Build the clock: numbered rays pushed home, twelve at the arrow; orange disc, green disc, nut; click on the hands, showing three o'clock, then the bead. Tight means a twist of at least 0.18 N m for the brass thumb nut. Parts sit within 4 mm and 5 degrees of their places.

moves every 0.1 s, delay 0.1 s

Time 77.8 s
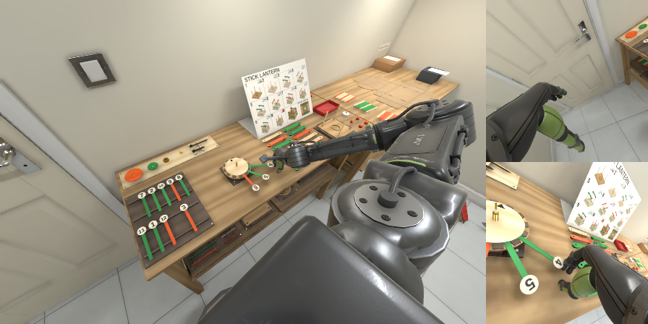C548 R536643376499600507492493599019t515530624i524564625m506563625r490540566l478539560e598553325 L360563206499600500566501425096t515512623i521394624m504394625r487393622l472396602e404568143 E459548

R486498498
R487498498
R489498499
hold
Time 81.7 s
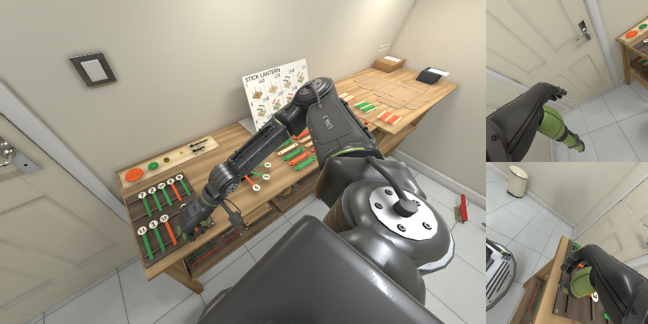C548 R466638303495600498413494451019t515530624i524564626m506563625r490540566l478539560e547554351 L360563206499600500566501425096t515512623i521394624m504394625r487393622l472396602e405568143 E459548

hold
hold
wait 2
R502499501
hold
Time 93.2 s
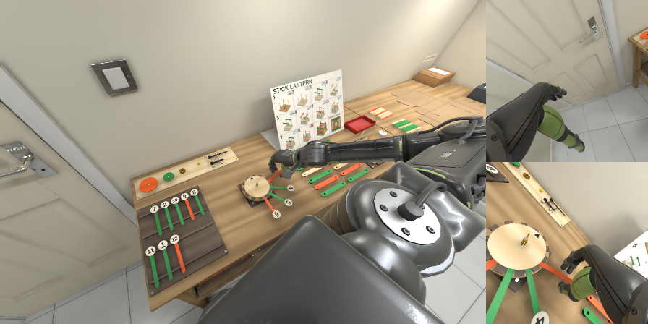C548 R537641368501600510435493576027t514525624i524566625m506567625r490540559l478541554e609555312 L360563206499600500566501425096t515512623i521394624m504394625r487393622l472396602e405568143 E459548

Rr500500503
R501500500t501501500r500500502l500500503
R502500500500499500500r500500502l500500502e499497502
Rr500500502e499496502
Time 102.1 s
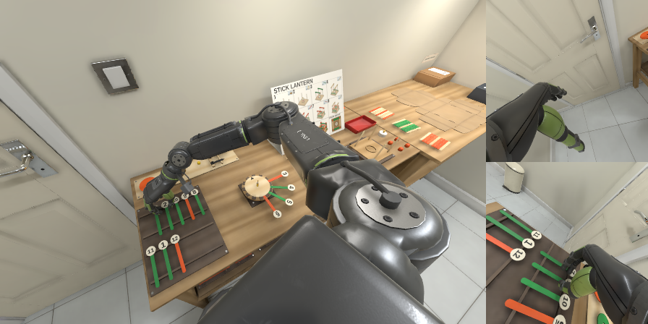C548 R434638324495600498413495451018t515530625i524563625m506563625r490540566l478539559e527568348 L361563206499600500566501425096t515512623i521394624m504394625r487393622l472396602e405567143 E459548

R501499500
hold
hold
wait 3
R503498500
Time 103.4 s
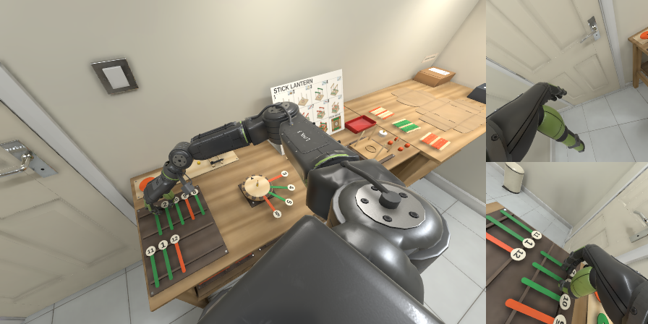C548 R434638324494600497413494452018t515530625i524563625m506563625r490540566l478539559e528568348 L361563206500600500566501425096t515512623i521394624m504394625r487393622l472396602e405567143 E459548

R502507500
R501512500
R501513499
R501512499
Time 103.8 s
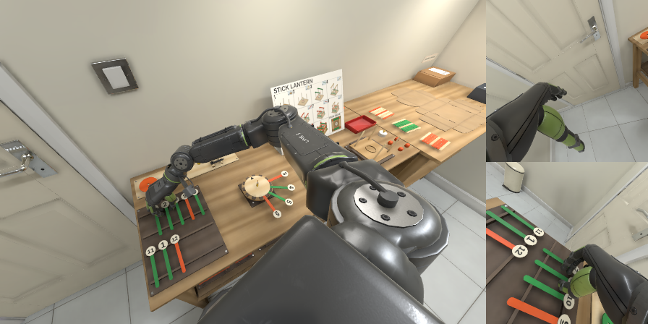C548 R434643324494600497413494452018t515530625i524563625m506563625r490540566l478539559e528571347 L361563206499600500566501425096t515512623i521394624m504394625r487393622l472396602e405567143 E459548

R501509500
R502504500
R502505500t499505500i500496500m500495500
hold
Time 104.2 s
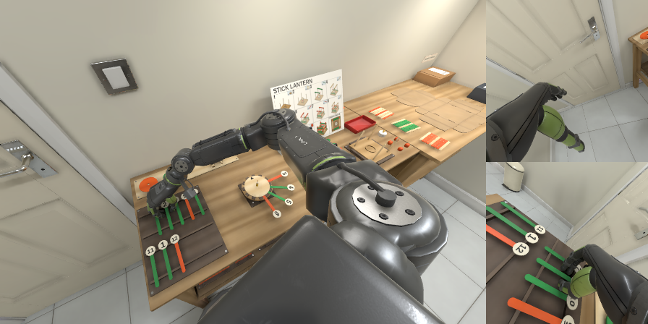C548 R434644325494600498413494452016t516530625i524561625m506561625r490540566l478539559e527572347 L360563206499600500566501425096t515512623i521394624m504394625r487393622l472396602e405567143 E459548

Rt499505500i500496500m500495500
R502505500500499500500t499506499i500495500m500496500
Rt499506498i499498499m500498499e498501499
Rt501521493i498492497m500492496r500500498l501500498
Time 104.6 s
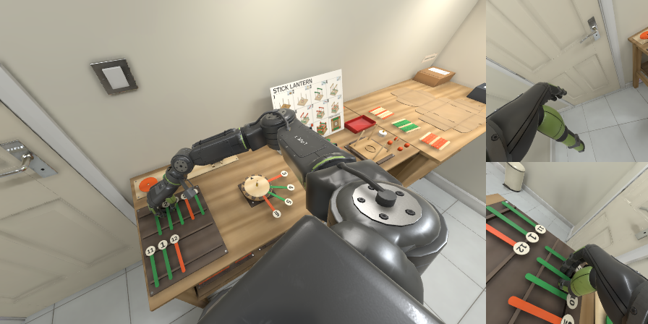C548 R434645325495600498413495451009t516533625i524557625m506557625r490540566l478539559e526572347 L360563206499600500566501425096t515512623i521394624m504394625r487393622l472396602e405568143 E459548

Rt503534484i497486493m499486492r500500497
Rt505542477i496480491m498481489l501500497
Ri496479490m498480489r500500497
Ri495480491r500500497l501500498
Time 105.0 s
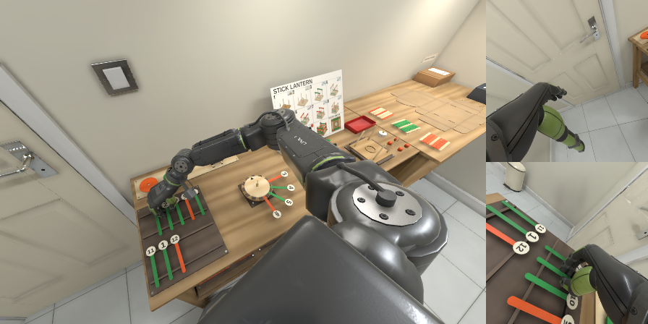C548 R434645324495600498413494451004t516537624i528554624m507556624r490540563l479539557e526572347 L360563206500600500566501425096t515512623i521394624m504394625r487393622l472396602e405568143 E459548

Rt505538479i492484492m497481488l500500498
Rt505533483i496485493m498484491r500500497l500500498
Rt504529487i499486494m498486493l500500498
Rt503526489i497489495m498488494r500501497l500501498
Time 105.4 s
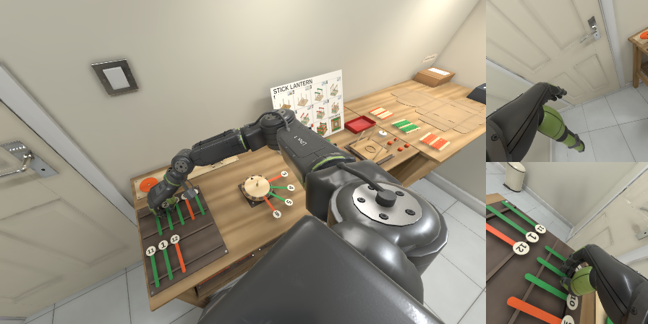C548 R434645324495600498413494451004t516537624i525556625m506556624r490540559l479539554e527572347 L360563206499600500566501425096t515512623i521394624m504394625r487393622l472396602e405568143 E459548

Rt502523490i496490496m500489494l500501498
R502502500t502521492m502490495l500501498
R502501500i498488495r500501498
R502495499t502523491i498487495m499488494l500501499
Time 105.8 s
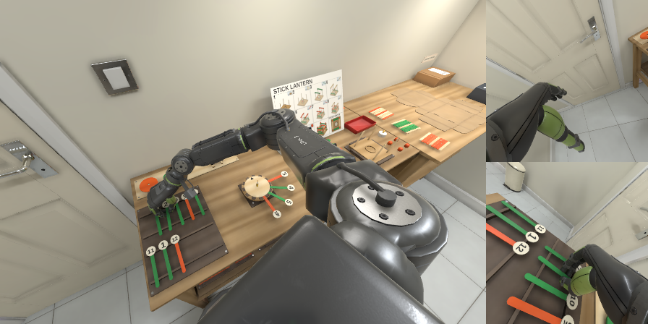C548 R434645324495600498413494451005t516537624i523557625m506556625r490541557l478541552e527572347 L360563206499600500566501425096t515512623i521394624m504394625r487393622l472396602e405568143 E459548

R503485500t502524490r499501499
R505474502500501500500r499502499
R509467504500503500500t502524490i498488495m500489494
R519465510500505500500e521477507
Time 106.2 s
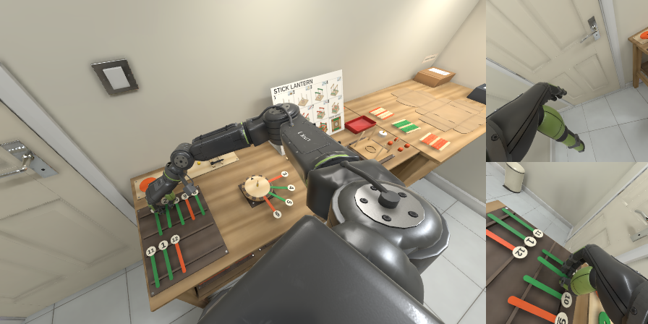C548 R437634326495600498411494454005t516536624i524556625m505555624r490543556l478541551e531566348 L361563206500600500566501425096t515512623i521394624m504394625r487393622l472396602e406568143 E459548

R531468517500508500500e536474507
R542475523500510500500
R552484528501512499500t502523491m500490495
R557492531501514499500
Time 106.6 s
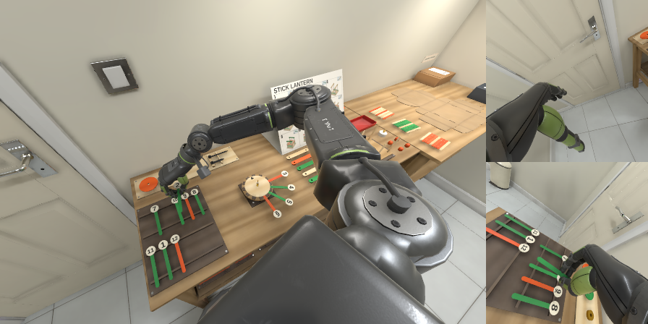C548 R453624335495600500406495467005t516536624i524556625m506555624r490543556l478541551e551557350 L361562206499600500566501425096t515512623i521394624m504394625r487393622l472396602e405567143 E459548

R558497532501515500500e559492487
R558500532502515500500t502522491i497490496e555493483
R558500532502514499500t502521491m499491495e552495479
R559500532501514499500t501520492e551496475
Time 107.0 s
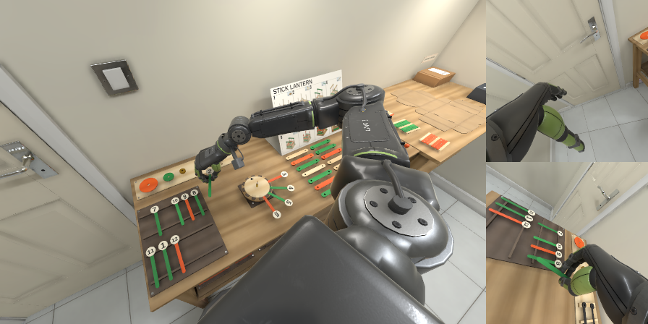C548 R481624352496600504400496491005t516536624i523556625m506555624r490543556l478541551e576555343 L360563206500600500566500425096t515512623i521394624m504394625r487393622l472396602e405568143 E459548

R558499532501514500500t501521492
R558500532502515500500t502523490i498488495m499489494
R559500533502515500500t502525489
R557500533502514500500i498487495
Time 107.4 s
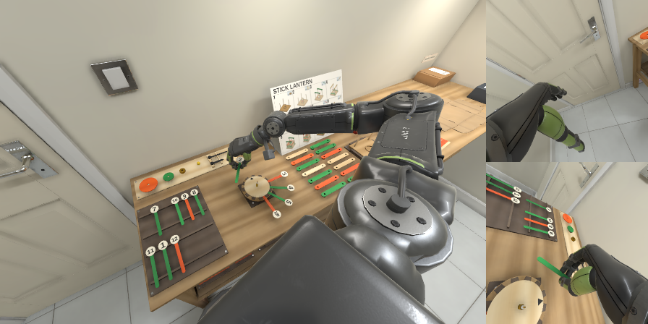C548 R507625367496600507401495514005t516537624i523556625m506555624r490543556l478541551e594553330 L360563206499600500566501425096t515512623i521394624m504394625r487393622l472396602e405568143 E459548

R555501531502514500500t502526488i498487494m499488494
R549507527502513500500
R538515522501510500500
R527521516501506500500
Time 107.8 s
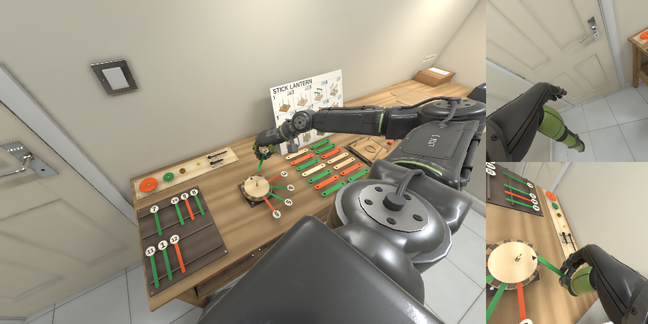C548 R524628378496600509405494529004t516537624i524556625m505555624r490543556l478541551e601551323 L360563206499600500566501425096t515512623i521394624m504394625r487393622l472396602e405568143 E459548

R515524509501504500500t502527488i497486494m501487493
R506521504
R502513501
R500505499t502526488
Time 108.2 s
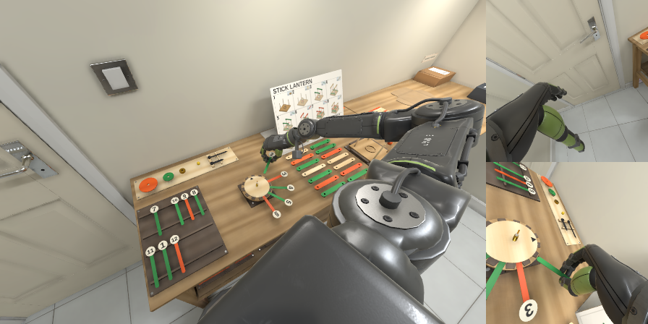C548 R528637380497599510406494532004t516537624i524556624m508555624r490543556l478541551e600552324 L360563206499600500566501425096t515512623i521394624m504394625r487393622l472396602e405568143 E459548

Rt502525489i497488495m497489494
Rt502523490
Rt502522491i497489496m498489495
Rt502523490i498488495
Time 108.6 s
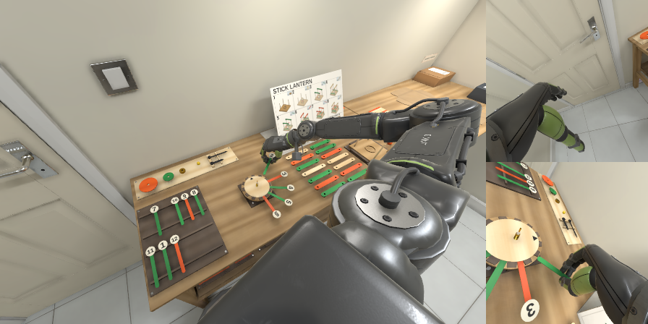C548 R528637380497599510406494532005t516537624i523556625m506555624r490543556l478541551e600552324 L360563206499600500566501425096t515512623i521394624m504394625r487393622l472396602e405568143 E459548

Rt502524489i498487494m499489494
hold
Rt502523491i498488495
Rt502526489i497487495m500488494
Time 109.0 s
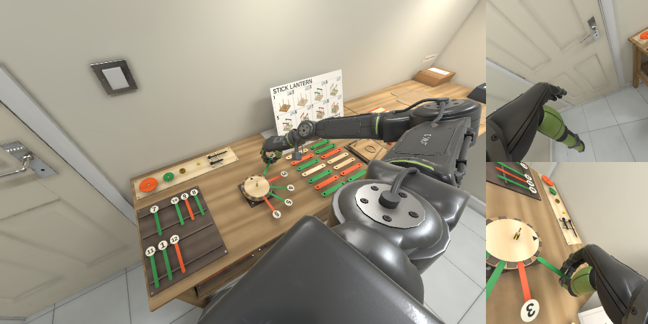C548 R528637380497599510406494532005t516536624i524556624m505555624r490543556l478541551e600552324 L360563206499600500566501425096t515512623i521394624m504394625r487393622l472396602e405568143 E459548

Rt503530486i497485493m500486492
hold
R499500500t502528487i497485493m501487493
Rt502529487
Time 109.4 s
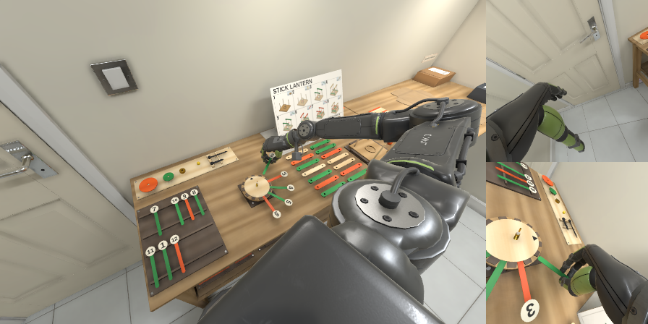C548 R528637380497599510406493532004t516537624i523556624m503555624r490543556l478541551e600552324 L360563206499600500566501425096t515512623i521394624m504394625r487393622l472396602e405568143 E459548

Rt502530486i497484493m502487493
hold
Rt502529487i498486494m498488494
Rt502527488i497487494
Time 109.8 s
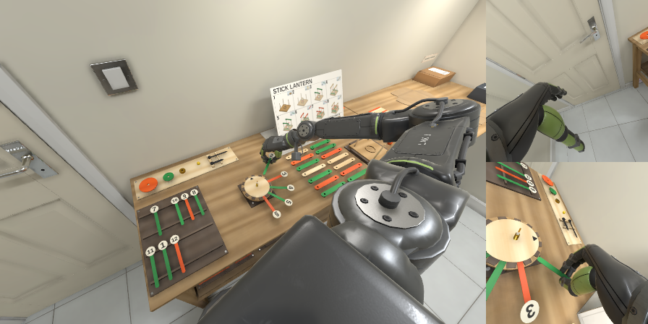C548 R528637380497599510406494532004t515537624i523556624m506555624r490543556l478541551e600552325 L360563206499600500566501425096t515512623i521394624m504394625r487393622l472396602e405568143 E459548

R500500500500499500500
R499502500500498500500t502525489i498487495m499489494
R498506499500496500500i498488495
R498508498499495500500
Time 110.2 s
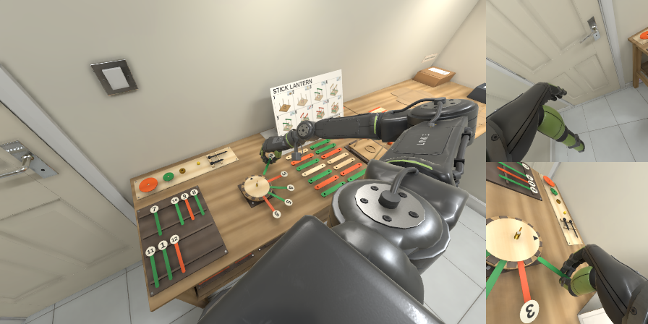C548 R528639380496599510405493529005t515536624i522556625m506555624r490543556l478541551e599553326 L360563206499600500566501425096t515512623i521394624m504394625r487393622l472396602e405568143 E459548

R498507498499496500500t502524490
R499504499500497500500
R499502498t502525489i499487494
R498500496
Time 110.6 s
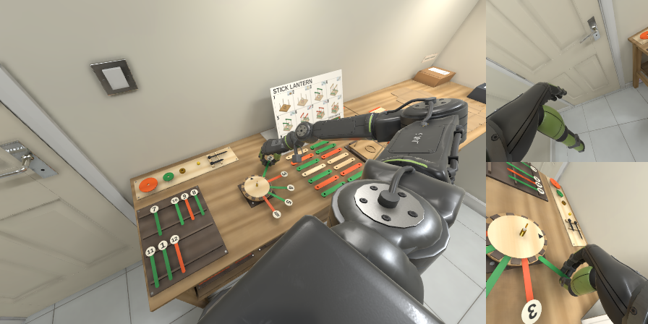C548 R527641379496599509403494525005t515536624i522556625m506555624r490543556l478541551e597553327 L360563206499600500566501425096t515512623i521394624m504394625r487393622l472396602e405568143 E459548

R497499494499500500500
R496499493t502526489m500488494
R497499494
R498499496
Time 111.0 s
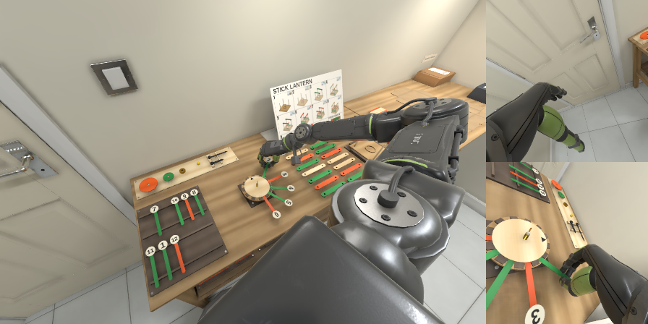C548 R526641377496600509403494525005t515536624i523556624m507555624r490543556l478541551e598553326 L360563206499600500566501425096t515512623i521394624m504394625r487393622l472396602e405568143 E459548

hold
hold
Rt503524490i498489496m497489495
hold
R500500497
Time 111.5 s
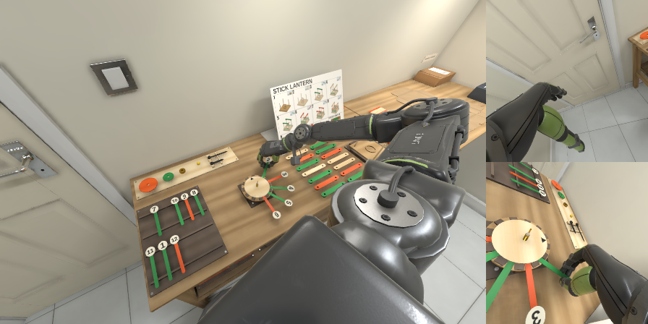C548 R525641377496600509403494525005t515536624i524556624m506556625r490543556l478541551e598553326 L360563206499600500566501425096t515512623i521394624m504394625r487393622l472396602e405568142 E459548

Rt504523491m500489494
Rt503517494i498492497m500492496
Rt501506498i499497499m500497499
Rt500499500i500501500m499501500
Rt500497500i501503500m499503500
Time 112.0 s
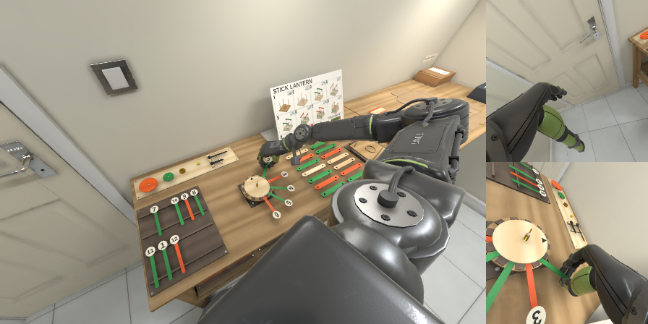C548 R525641376496600509403494525006t514535624i523557625m505556625r490543556l478541551e598553326 L360563206499600500566501425096t515512623i521394624m504394625r487393622l472396602e405568143 E459548

Rt500496500i500505500m500505500
Rt501491500i500510500m500511500r500498504l500499502
Rt501493500i500508500m501508500r500499504l501498505
Rt501496500i500505500r500498507l500499504
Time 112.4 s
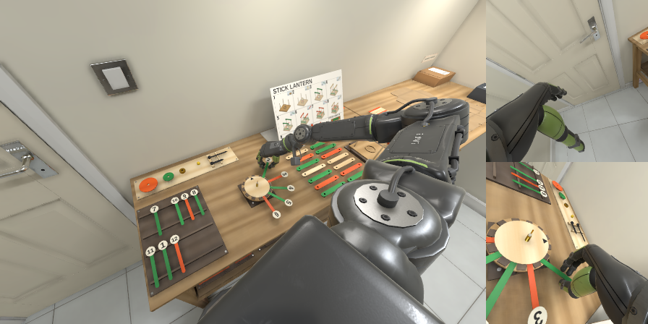C548 R525641376496600508403494525021t515529624i524564625m505564625r490542558l478541552e598553327 L360563206499600500566501425096t515512623i521394624m504394625r487393622l472396602e405568143 E459548

Rr500500504
R500499500500499500500r500500503l500500502
R501499500r500500502
Rr500500502
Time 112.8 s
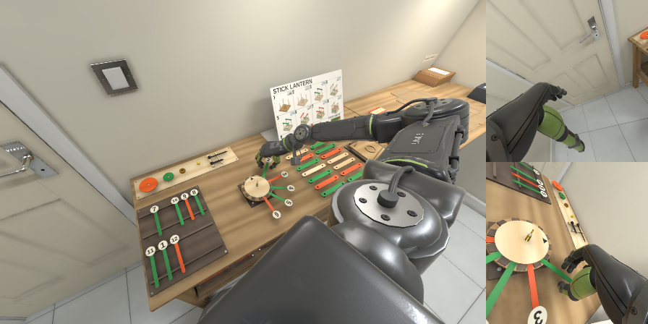C548 R525641376496600508403494524025t515527624i524567625m506567625r490541563l478540556e598553327 L360563206499600500566501425096t515512623i521394624m504394625r487393622l472396602e405568143 E459548

R501499501500499500500r500500502l501500502
R500495501r500500502
R500491501500500500500
R503491503499502500500r500499501l500500501
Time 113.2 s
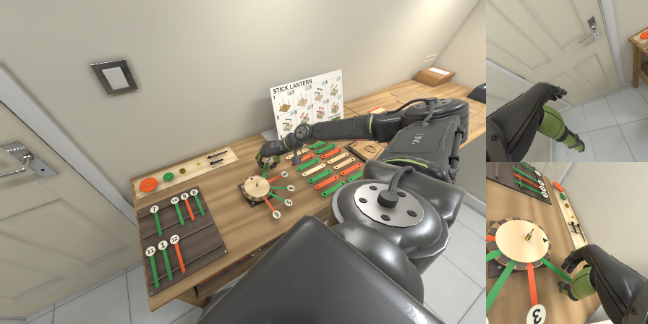C548 R526639377496600508403494523025t515527624i524567625m506567625r490541566l479540559e598553326 L360563206499600500566501425096t515512623i521394624m504394625r487393622l472396602e405568143 E459548

R505492508499503501500
R511495518498506501500l500499501
R517498526497509501500t500504500i500497500m500497500
R518500528497510501500
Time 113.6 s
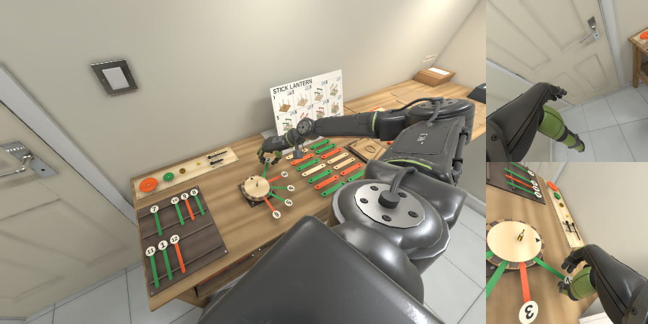C548 R529637382495600506405494530025t515527624i524567625m506567625r490540566l478539559e598553327 L360563206499600500566501425096t515512623i521394624m504394625r487393622l472396602e405568143 E459548

R517502525497509501500t500501500i500499500m501500500
R511506516498506501500t501510497i499496499m500496498r500500499l501500499
R505510507t500501500i500499500m500499500r501500500l501500500
R503510502t501511497i499495499m500494498r500500499l501501499
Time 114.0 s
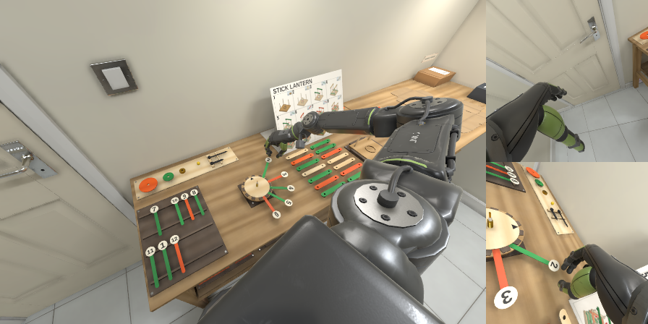C548 R535639391494600502409493541015t516534623i523563624m506563624r490540566l479539559e595554329 L360563206499600500566501425096t515512623i521394624m504394625r487393622l472396602e405568143 E459548

R501508500t502521492i499490497m500490496r500500497l500500498
Rt499496501i500502501m500502501r499500500l500500501
Ri501504502m500505503r500500501l500500501
hold
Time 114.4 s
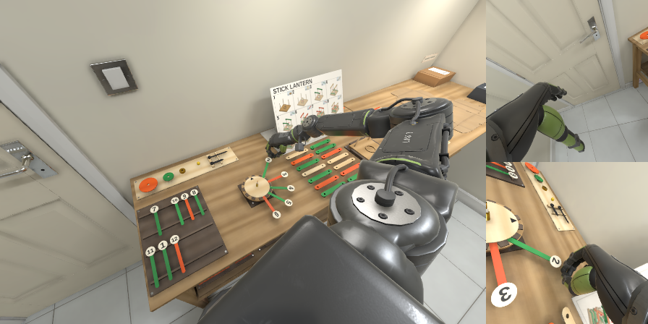C548 R535642391494600502409493541003t516541621i523560624m506559623r490540565l479539559e594555330 L360563206499600500566501425096t515512623i521394624m504394625r487393622l472396602e405568143 E459548

R500499500500501500500m500502501
hold
hold
hold
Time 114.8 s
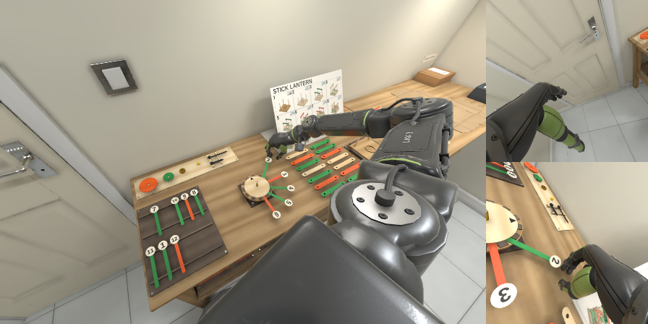C548 R535642391494600502409494541018t515531624i524563626m506563625r490540566l479539559e594555330 L360563206499600500566501425096t515512623i521394624m504394625r487393622l472396602e405568143 E459548

hold
R499498499
R497497498500499500500
R497496497
R497497497
R498498496
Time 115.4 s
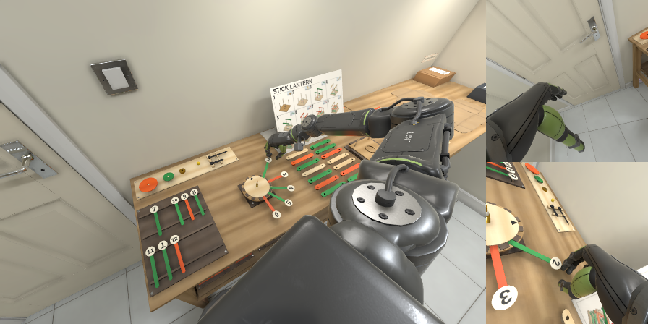C548 R534641391494600502409494541018t515531624i524563626m506563625r490540566l479539559e595554329 L360563206499600500566501425096t515512623i521394624m504394625r487393622l472396602e405568143 E459548

R498499495
R499499496
R499500496
R501500496500501500500
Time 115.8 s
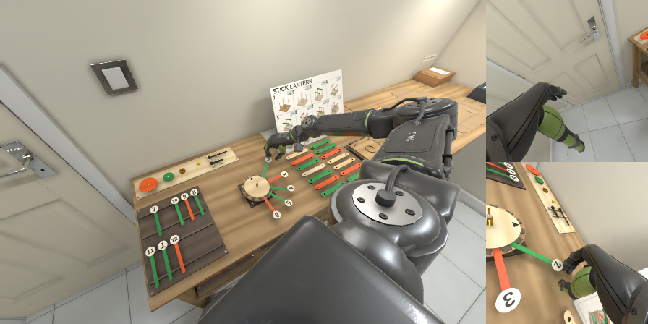C548 R533641389494600503409493541018t515531624i523563626m506563625r490540566l479539559e595554328 L360563206499600500566501425096t515512623i521394624m504394625r487393622l472396602e405568142 E459548

R503500495500502500500
R506500493500503500500
R509501492500504500500
R509502492500504500500
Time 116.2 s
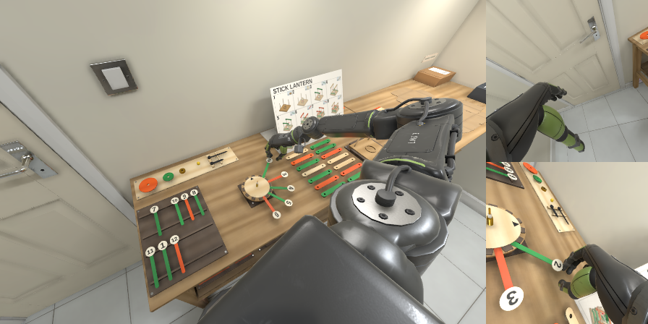C548 R536642388494600503411493545018t515531624i523563626m506563625r490540566l479539559e598553326 L360563206499600500566501425096t515512623i521394624m504394625r487393622l472396602e405568142 E459548

R508501492499504500500i501500499
R507501494499504500500
R504500495
R501500496500501500500
